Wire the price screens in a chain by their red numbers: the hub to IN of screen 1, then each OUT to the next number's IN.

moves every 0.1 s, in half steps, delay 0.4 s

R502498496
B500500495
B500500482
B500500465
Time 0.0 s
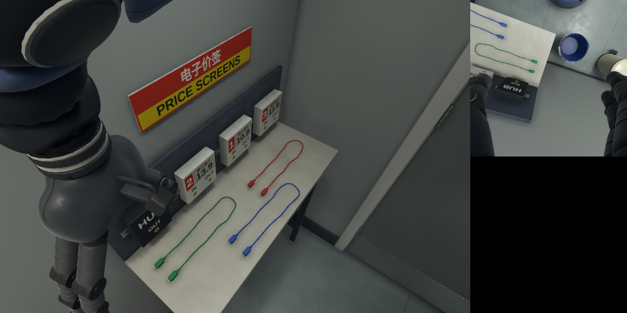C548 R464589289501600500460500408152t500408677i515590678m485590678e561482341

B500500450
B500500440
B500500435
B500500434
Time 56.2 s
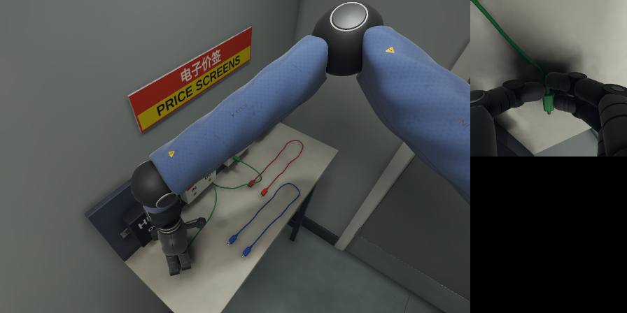C548 R460690326500600500521500402004t500484658i515505660m485516660e548552363

R498464498500544500500i500494497e506490500
R500464496502542500500t500507496m500492497
R500466496502542500500
R492476497500542502500
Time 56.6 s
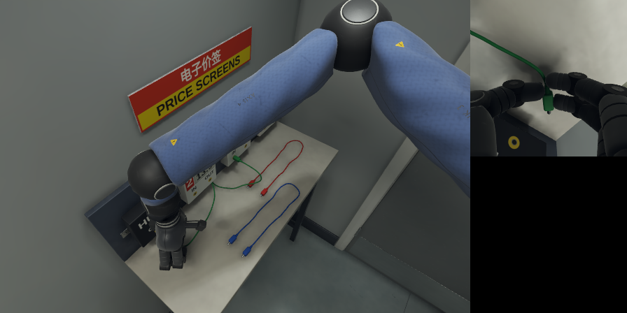C548 R460683326499600500490500401004t500484658i515505660m485516660e551551364

R484494503500542502500
R477508506500538500500
R477512510500532500500
R485508509502520500500
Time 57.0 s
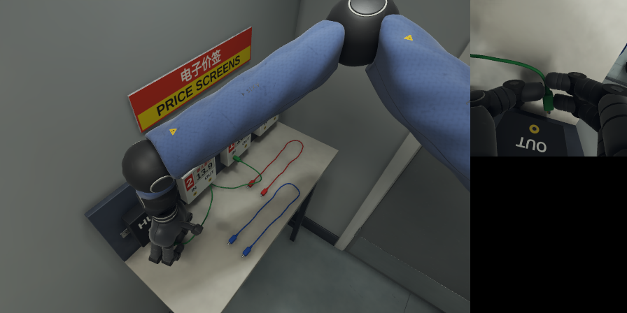C548 R459676325498600501458500409004t500484658i515505660m485516661e553549365

Rt500505497i500496498m500494497
hold
hold
hold
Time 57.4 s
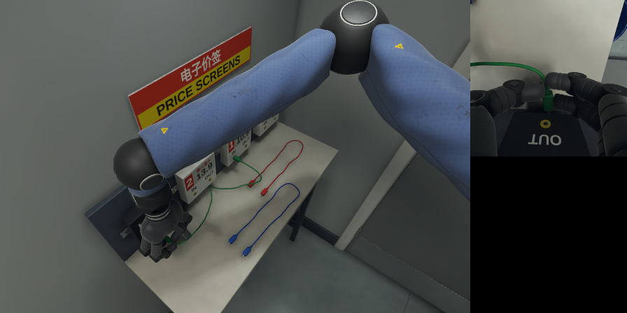C548 R455678328498600501436500423004t500484658i515505660m485516661e551553365

R494498500500506500500e494502498
R490498501498512502500e494504498
R488496501498514502500
R492496503500512500500
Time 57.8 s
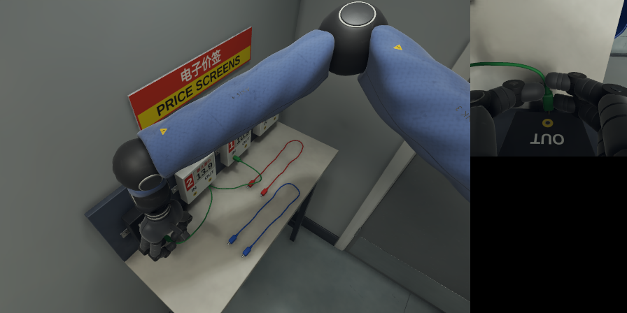C548 R455678328498600502435500424004t500484658i515505660m485516661e551553364

R492496503
R492498503
R492498503
R494496504
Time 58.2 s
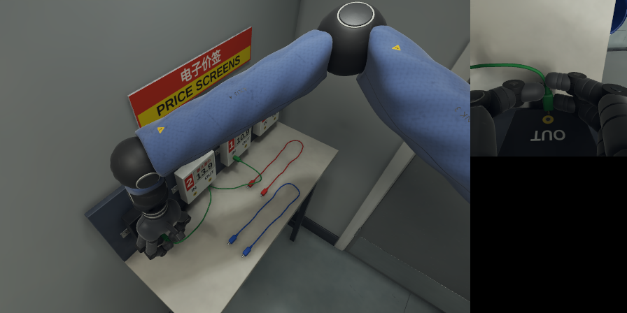C548 R453678329498600501429499429004t500484658i515505660m485516661e550553364

R494496504
R494498504
R494498502t500506497
Rt500507497m500493497
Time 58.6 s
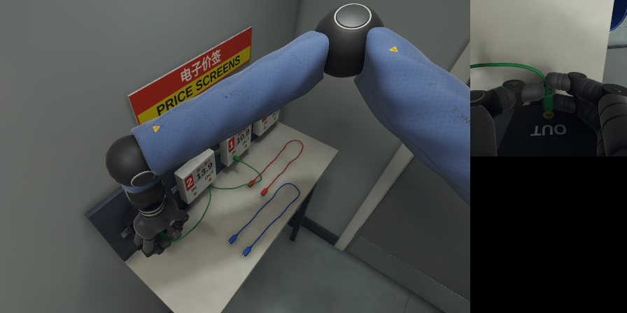C548 R451678330498600501428500431004t500484658i515505660m485516661e549554364

Ri500495497
Rt500508496m500492496
Rt500509495i500493496m500491496
R494496502502498502500t500514493i500490494m500487494
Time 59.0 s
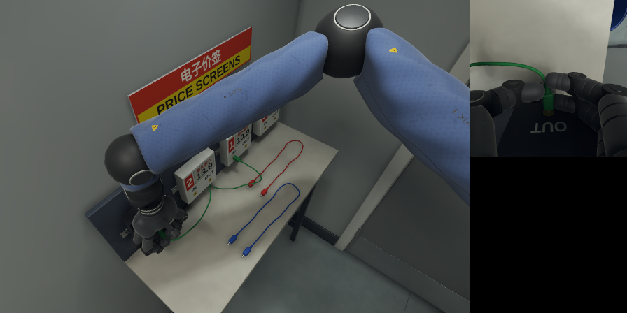C548 R450678331498600501428500431004t500483658i515505660m485516661e548554363

R492498505502496502500t500515491i500489493m500487493
R489498507502494502500m500487493
R487498507502494502500m500486493
R485496507
R485496509
R487498507
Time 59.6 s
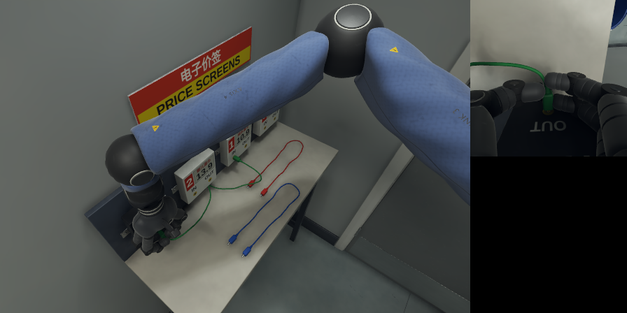C548 R450678331497600502429499430003t500484658i515504659m485515661e548554363

R487496507
hold
hold
R492496505500502500500
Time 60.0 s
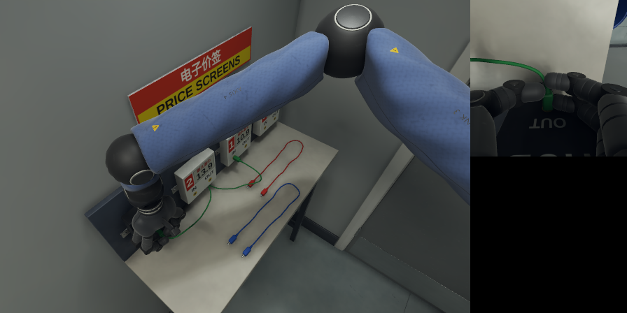C548 R449678332496600503431499428002t500484658i515504659m485515660e548554363

R494496502
R498496498
R500496496
hold
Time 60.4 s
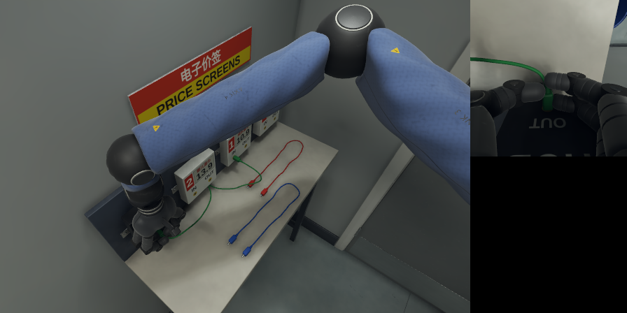C548 R449678332496600503431499427002t500484658i515504659m485515661e548554363

hold
Rt500513493i500492495m500488494
Rt500505496i500502498m500495496
Rt500496500i500513501m500503499
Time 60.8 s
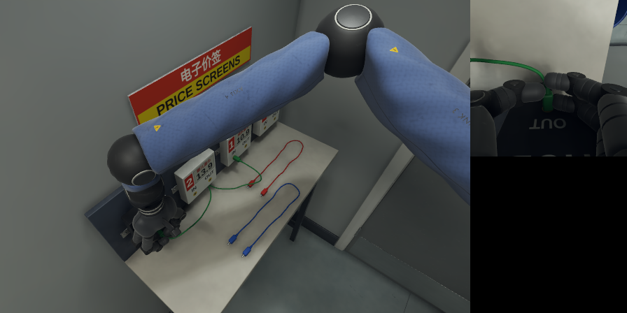C548 R449678332495600503431499428002t500484658i515504659m485515661e549554364

Rt500493501i500516501m500506499
Rt500493501i500516501m500506500
Ri500508500m500506500
Rt500499500i500502500
hold
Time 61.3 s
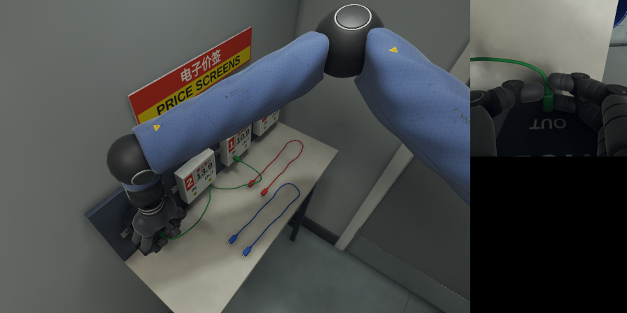C548 R449678332496600503431499428009t500482658i515511659m485517660e549554364

R502492496
R509482493
R519472491500494500500m500501501
R533466493500486500500m500499500
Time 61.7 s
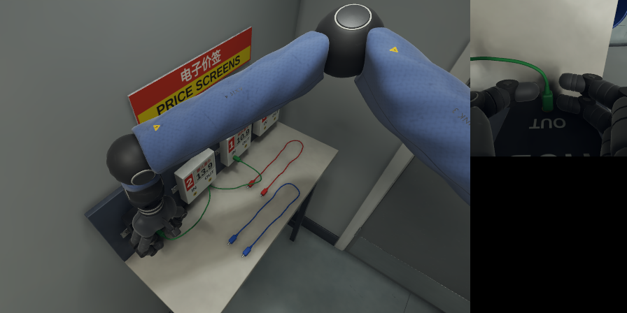C548 R449678332496600503431499428022t500477658i515521660m485522660e549554364

R542466497500474498500m500498500e535472511
R548472500500464498500e539472511
R552480504498456498500e545480516
R554488506498452498500e549486518
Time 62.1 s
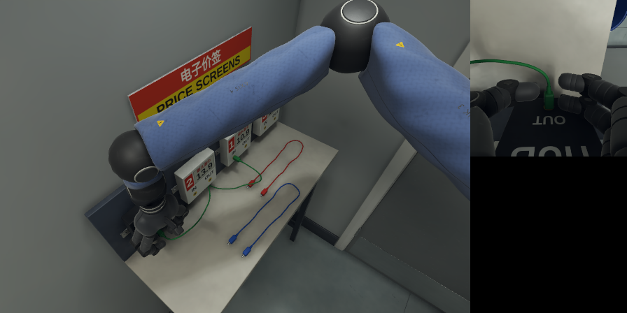C548 R452674331495600503433499426022t500477658i515521660m485523660e551552364

R552490508498452498500e547486516
R552494508500452498500
R553494510500452498500
R553498510500450496500
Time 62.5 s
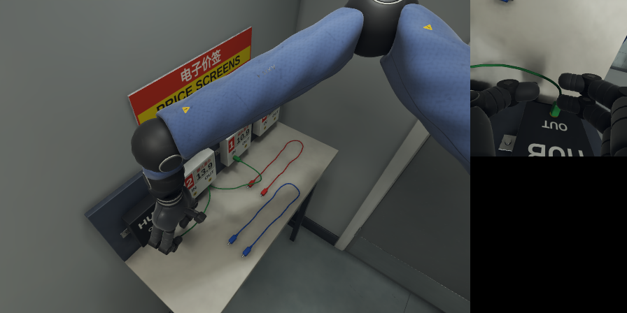C548 R463669332495600501457499410021t500477658i515521660m485521660e560546367

R553500510500450496500
R553504510500452498500e539492509
R553508510500452498500e539492509
R551510510500450498500e535496509
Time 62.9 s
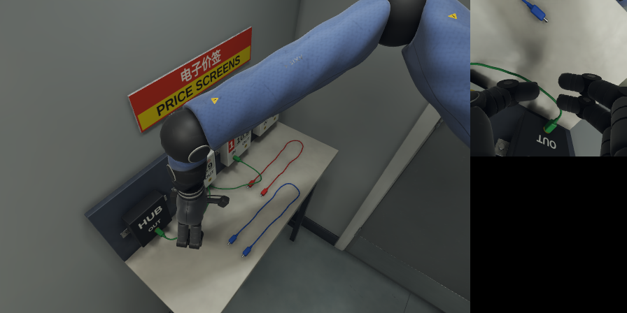C548 R474668334496600499492499400021t500477658i515521660m485521660e571543370

R550514508500450496500
R547520510500452496500
R546526508500452498500
R542530505500454498500
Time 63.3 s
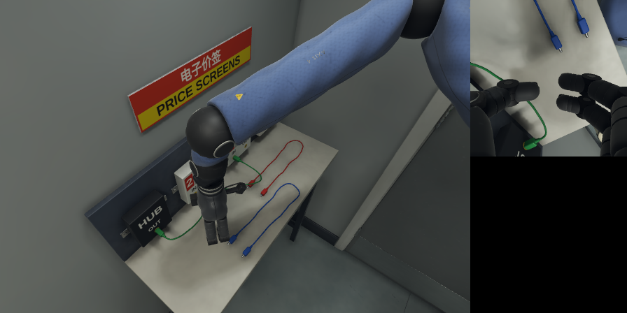C548 R484670337498600498524499403021t500477658i515521660m485521660e580540373

R536530505502462498500e514508505
R524524502502470498500
R514514499500480500500
R506504498500492500500
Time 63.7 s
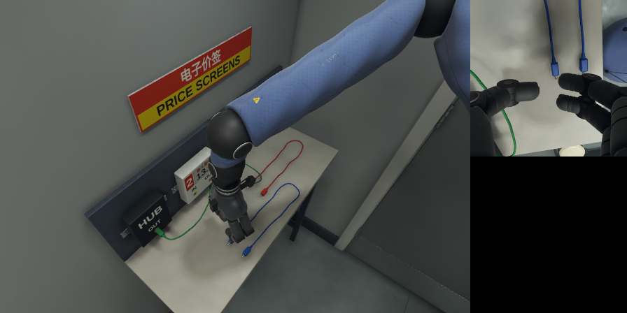C548 R496675340501600498561498421021t500477658i515521660m485521660e587541375

R502500498
hold
hold
R498508498
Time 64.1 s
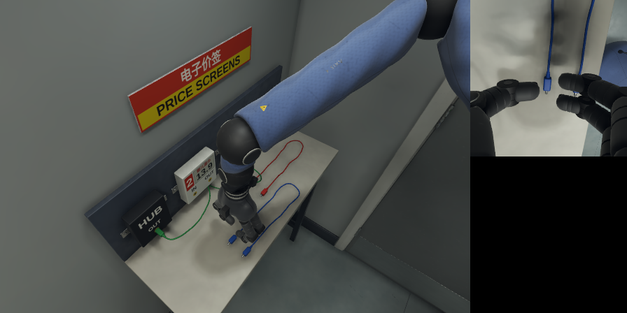C548 R501680340501600498576498435021t500477658i515521660m485521660e589542375

R498522496500502498500
R498536496
R496542496500504500500
R498546496500504500500e484532505
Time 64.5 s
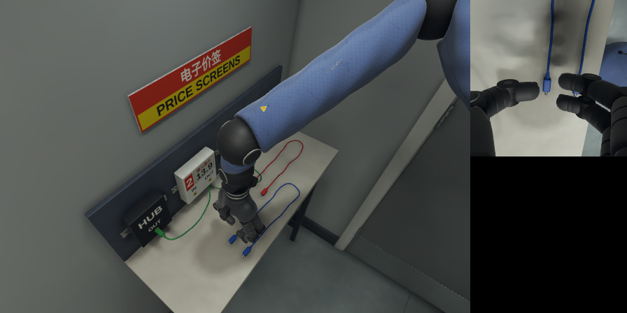C548 R501681340502600498576498435021t500477658i515521660m485521660e589542375

R500544498
R500532496500502500500
R500516496
hold
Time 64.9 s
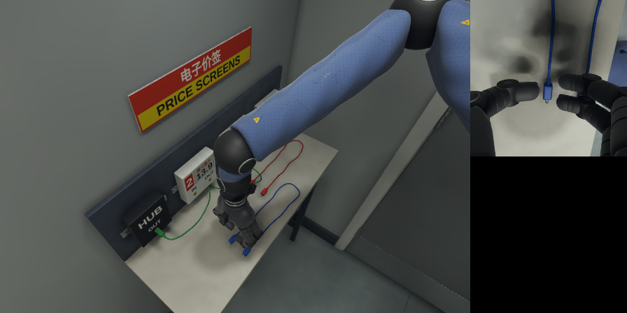C548 R500689340503600498574497433021t500477658i515521660m485521660e586547376

hold
Rt500500502
Rt500502502i500497501m500497501
Rt500503502i500496501m500496501
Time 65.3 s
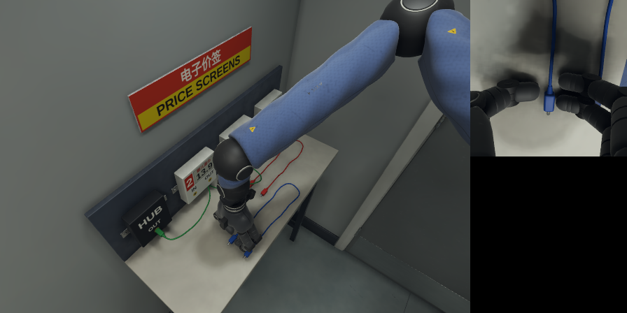C548 R500695340503600498573496432020t500478657i515521660m485521660e583551377

Rt500504501i500495500m500495500
Rt500503501i500495500m500495500
Rt500503501i500495500m500495500
Rt500498501i500495500m500500501
Ri500495500m500501500
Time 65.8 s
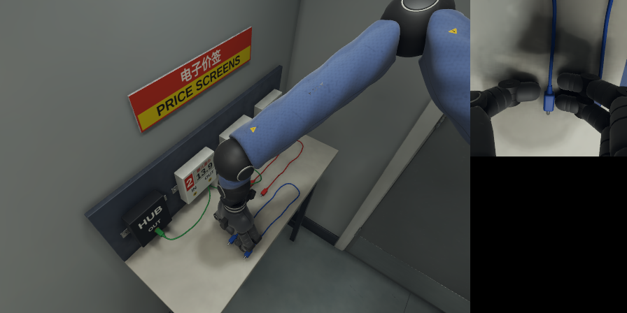C548 R500695340502600498573497432016t500480658i515519660m485519660e583551377

Ri500495500
Ri500495500
Ri500496500
Ri500496500
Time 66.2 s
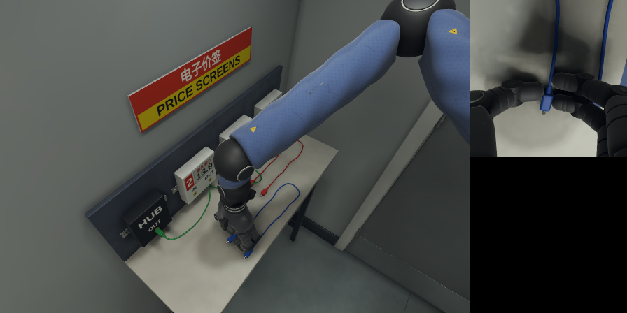C548 R500695340502600498573497432009t500482658i515513660m485515660e583551377

Ri500496500
Ri500496501
Rt500500501i500501500
Rt500503499i500499499m500498499
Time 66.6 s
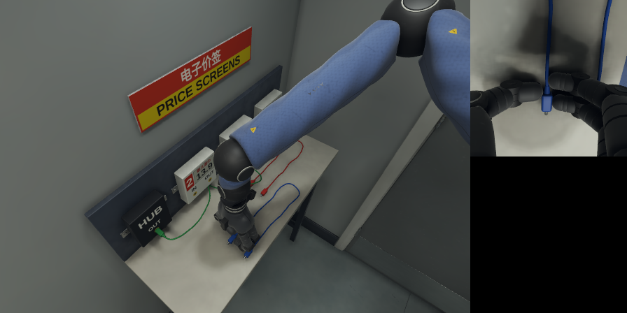C548 R500695340503600498573497432008t500481657i515508659m485515660e583551377

Rt500506498i500497498m500495498
R500500498t500507498i500495498m500494498
R500494498
R502482498t500506498m500494498
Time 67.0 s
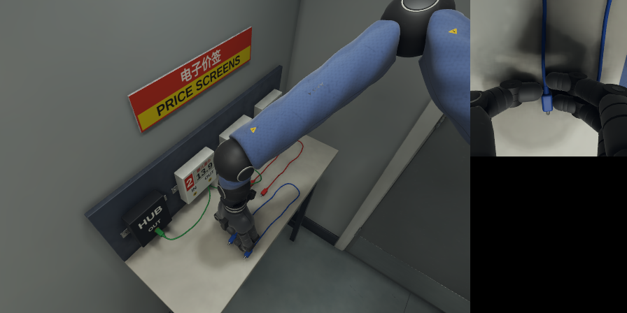C548 R500695340503600498573497432007t500481657i515506660m485516660e583551377

R504462502500508500500
R507444513500520500500t500504499i500497499m500496499
R518432532500532500500t500503499i500498499e550470502
R530432551500540500500e570472506
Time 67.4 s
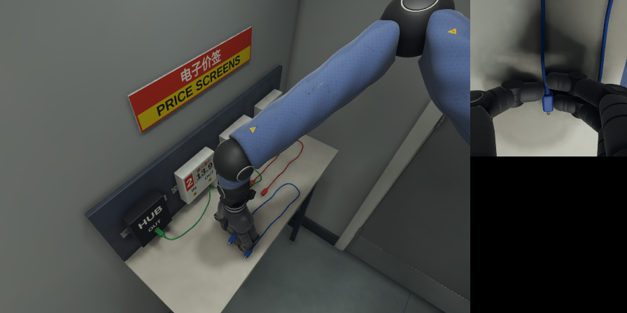C548 R500695340503600498573497432005t500483657i515505659m485515659e583551377

R539442569500548502500t500504499i500497499e584486509
R545460584502554502500t500505498i500496498m500495498e589502511
R549476590502554500500t500504498i500497498e580508508
R549484592500554500500t500505498i500496498e578516508
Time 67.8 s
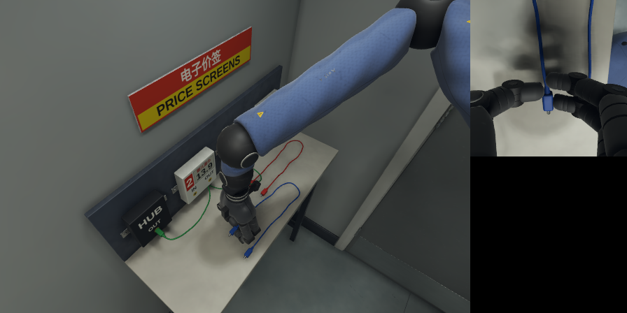C548 R501686343502600498566497425005t500483658i515506660m485516660e590546377

R549490592502554500500m500494498e568516506
R549496594502554500500t500506497i500495497m500493497
R542498596502554500500t500507497
R536500597502554500500t500508496i500494496m500492496
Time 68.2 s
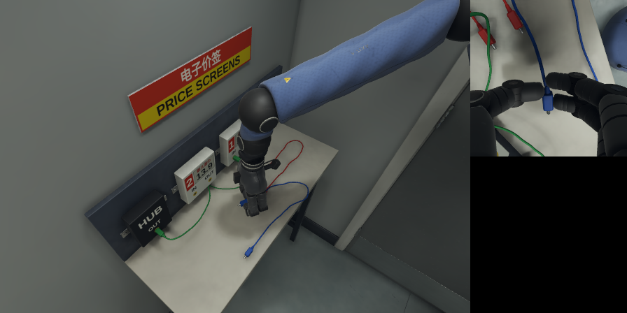C548 R511676361500600498530498405005t500483658i515506660m485516660e609544379

R524504598504554500500i500494497e518518503
R510504597504554500500e500516504
R491504582504550500500e482514505
R481506563504544500500
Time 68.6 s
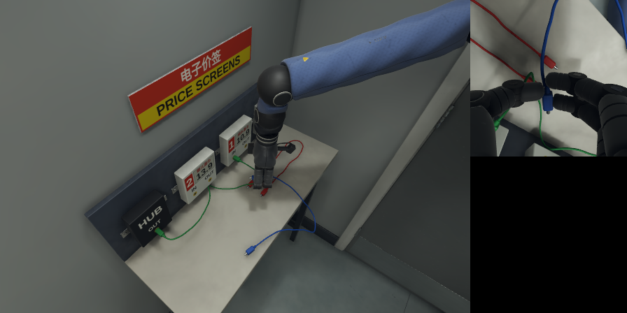C548 R521675383498600498489498401004t500483658i515505660m485515661e624548380

R477504540504536500500
R480502522502526500500
R487498507502512500500
R496498500502504500500t500507497i500495497m500493497
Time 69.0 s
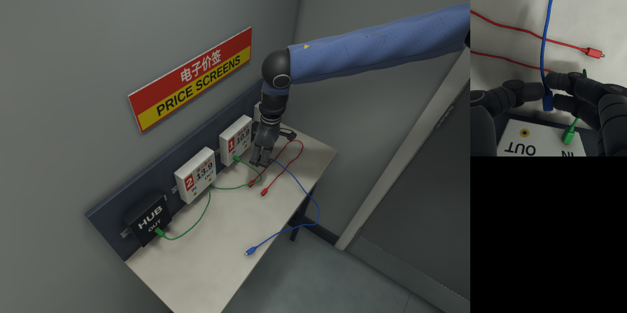C548 R524677403498600499451499413004t500483658i515505660m485515661e625551380

Rt500506498i500496498m500494498
hold
Rt500506497
Rm500493497
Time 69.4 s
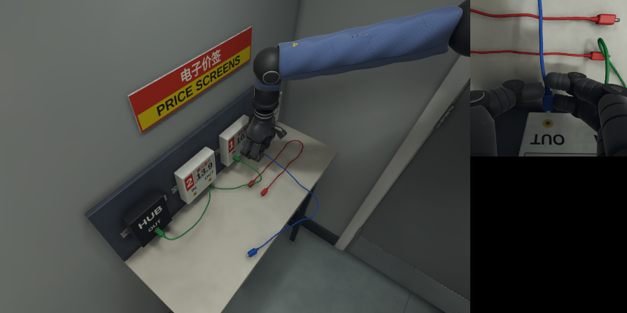C548 R520678410498600501435499424004t500483658i515505660m485515661e620553381

R498496498
R494496500502504500500
R490496501502508500500
R488496501502510502500
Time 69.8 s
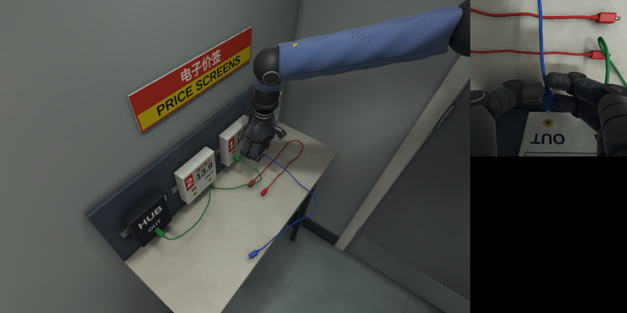C548 R520678410498600501435500424004t500483659i515505660m485515661e620553381

R490496503
R492496503500502500500
R492496503
R492496501
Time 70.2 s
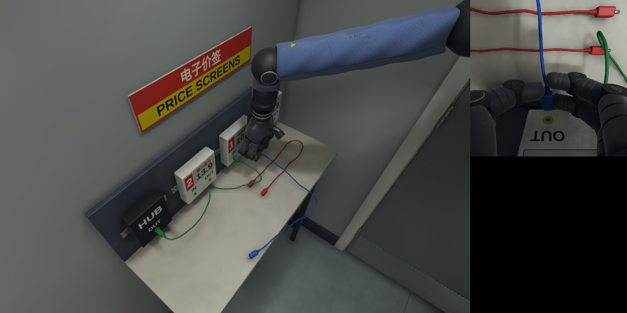C548 R518678411498600502432500427004t500483659i515505660m485515661e619553381

R492496503
R494496504
R494496502m500494497
hold
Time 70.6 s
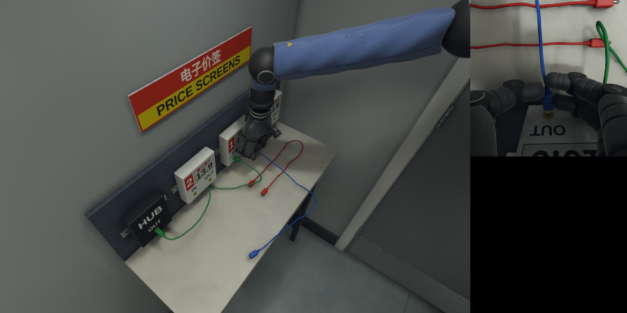C548 R517678412498600502430500428004t500483659i515505660m485515661e618554381

Rt500507497i500495497m500493497
Rt500507496i500494497m500492496
Rt500508496i500494496
R494496502t500512493i500491494m500489494
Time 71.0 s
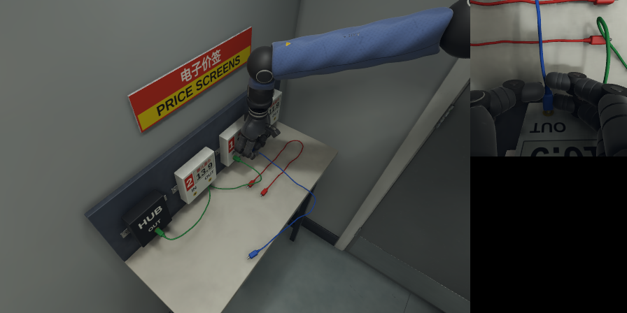C548 R516678413498600502430500428004t500484659i515505660m485515661e616554381

R492496503500496500500t500515491i500488492m500486492
R490496505500494500500
R487496507500494500500i500489493
R485496507
R485496507
R487496507500498500500
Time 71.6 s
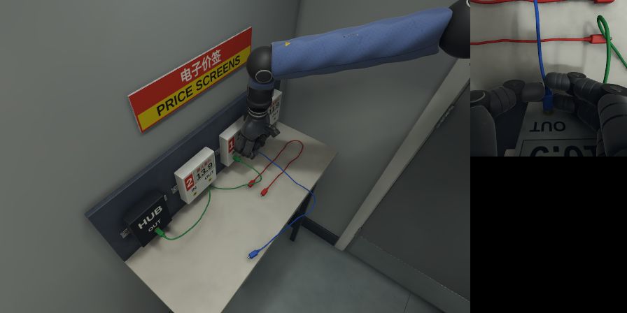C548 R516678413498600502431500428003t500484658i515504659m485515661e616554381

R487494507
R485494507
hold
R488494505
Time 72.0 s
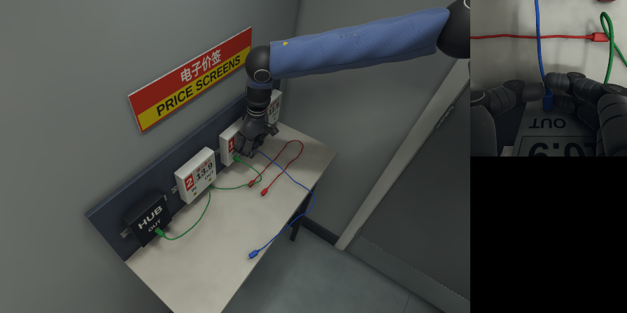C548 R515678414498600502433500426002t500484658i515504659m485515660e614554381

R492494501
R496494500e494496500
R498494498
R498494496
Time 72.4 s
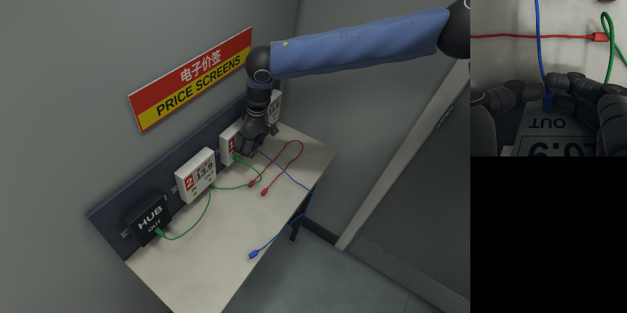C548 R515678414497600502433500426002t500484658i515504659m485515660e614554381

hold
hold
Rt500513493i500492495m500488494
Rt500505497i500502498m500495497
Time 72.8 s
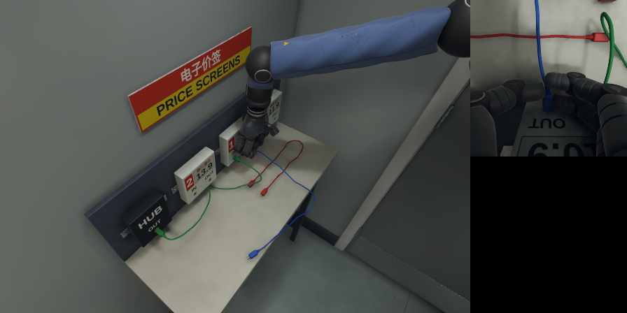C548 R515678414497600502433500425002t500484658i515504659m485515660e615553381

Rt500496500i500513500m500504499
Rt500493501i500516501m500506500
Rt500493501i500515501m500507499
Ri500508501m500506500
Rt500499500i500502500
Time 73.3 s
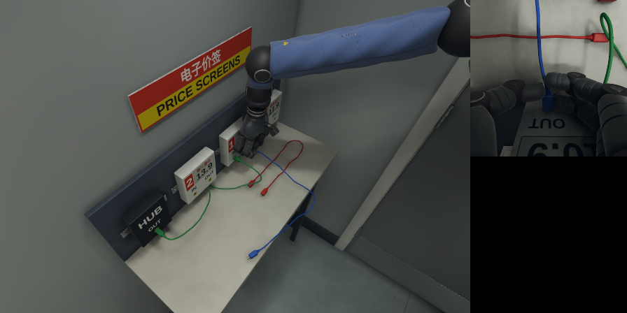C548 R515678414497600502433500426003t500484658i515505659m485515661e615553381

hold
R502492494
R507482489
R510474475500496500500m500499500
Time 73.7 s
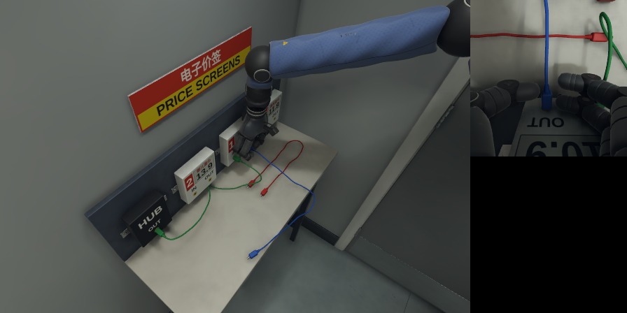C548 R514678414497600502434500425022t500477659i515521660m485521660e615553381

R510466457500486500500m500498500
R507466434500474498500
R507472410500464498500e517476493
R504478396500458498500
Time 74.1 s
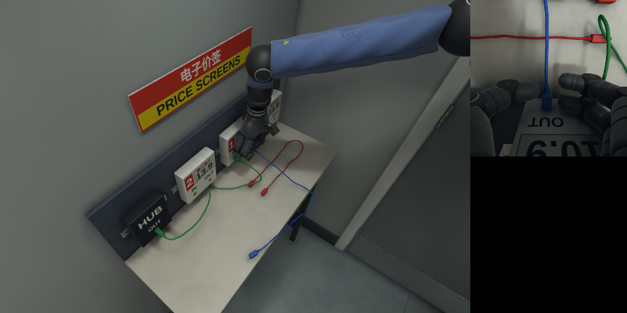C548 R515677413497600502434500425022t500477659i515521660m485523660e616553381

R501484390498456498500
R499490386498456498500
R497496385498456498500
R495498385498456498500e478486496
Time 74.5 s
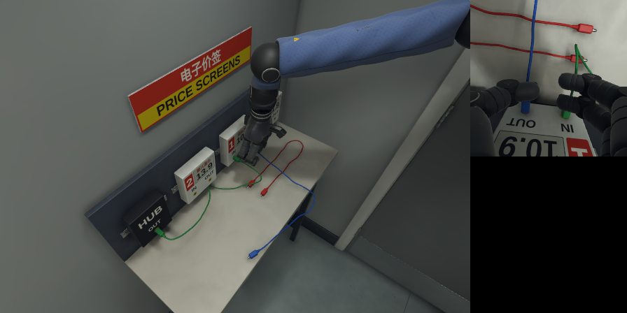C548 R517671403497600502445500417022t500477659i515521660m485521660e621548380

R495502385498454498500
R495506385498454498500
R497514385498456498500
R497520389498456498500e458500501
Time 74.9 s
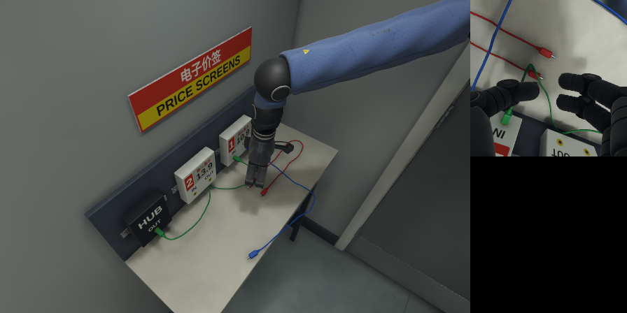C548 R517668379498600502474501403021t500477659i515521660m485521660e621545379

R497526393498456498500e450504500
R498530405498456498500e450508500
R498532424498456500500e456512498
R498528446500462500500
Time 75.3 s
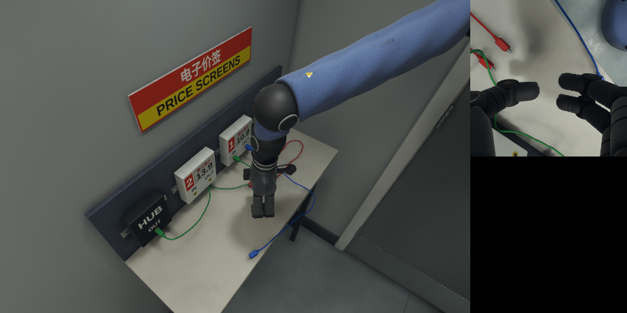C548 R516670352499600501512501401021t500477659i515521660m485521660e613543378

R501522464500470500500
R502512478500480500500
hold
R500498496
